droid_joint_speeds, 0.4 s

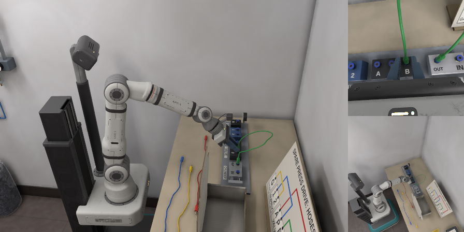R joints -10 3 118 -33 20 44, 599 56 70, 68 -6 -73, -10 -99 -1, 22. Torso joints 223. Base. Camera 437 -1088 965, -8 84 -54, 100 7 -5

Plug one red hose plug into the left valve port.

[-0.01, -0.18, 0.14, 0.21, -0.03, -0.02, 0.80, 0.000, 0.000, 0.000, 0.000]
